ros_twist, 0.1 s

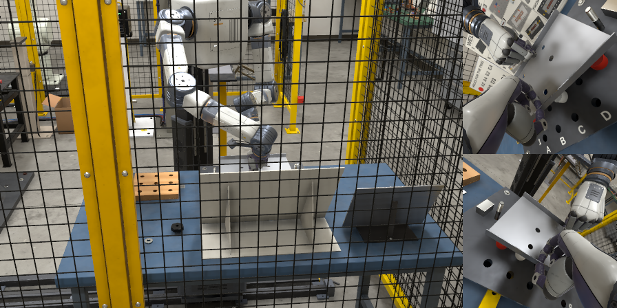R 506 -198 86, -3 -2 -100, -81 59 1, 0, tips 18 40 106, 19 52 108, 7 45 62, -10 43 56, -22 42 51. L 414 -72 88, 18 26 -95, -81 59 1, 0, tips 18 -39 106, 19 -52 108, 7 -45 63, -10 -43 56, -22 -41 51. Base. Camera 1665 -1302 910, -69 60 -42, 66 76 0

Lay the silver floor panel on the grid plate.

right_twist: {linear: {x: 0.000, y: 0.000, z: 0.000}, angular: {x: 0.00, y: 0.00, z: 0.00}}
right_gripper: {position: 0.000}
right_thumb: {thumb_x: 0.000, thumb_y: 0.000, thumb_z: 0.000}
right_index: {index_x: 0.000, index_y: 0.000, index_z: 0.000}
right_middle: {middle_x: 0.000, middle_y: 0.000, middle_z: 0.000}
right_ring: {ring_x: 0.000, ring_y: 0.000, ring_z: 0.000}
right_little: {little_x: 0.000, little_y: 0.000, little_z: 0.000}
left_twist: {linear: {x: 0.000, y: 0.000, z: 0.000}, angular: {x: 0.00, y: 0.00, z: 0.00}}
left_gripper: {position: 0.000}
left_thumb: {thumb_x: 0.000, thumb_y: 0.000, thumb_z: 0.000}
left_index: {index_x: 0.000, index_y: 0.000, index_z: 0.000}
left_middle: {middle_x: 0.000, middle_y: 0.000, middle_z: 0.000}
left_ring: {ring_x: 0.000, ring_y: 0.000, ring_z: 0.000}
left_little: {little_x: 0.000, little_y: 0.000, little_z: 0.000}
cmd_vel: {linear: {x: 0.000, y: 0.000}, angular: {z: 0.00}}
